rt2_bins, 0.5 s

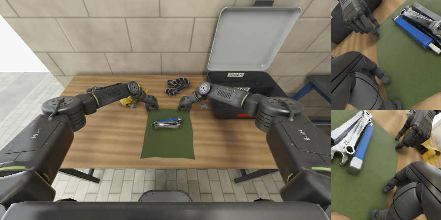R 586 -113 13, 1 0 -100, 17 99 0, 20, tips 13 17 105, 13 62 105, 5 37 62, -8 34 56, -18 33 50. L 592 79 13, 0 0 -100, -18 98 0, 20, tips 13 -17 104, 13 -62 105, 6 -37 63, -8 -34 56, -18 -33 50. Base. Head 0 52. Camera 130 0 604, 61 0 -79, 0 -100 0

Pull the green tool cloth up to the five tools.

0 128 128 127 128 128 128 193 128 129 128 128 128 128 128 128 128 128 128 128 128 128 128 128 128 127 128 128 128 196 128 126 128 128 129 128 128 128 128 128 128 128 128 128 128 128 128 128 128 128
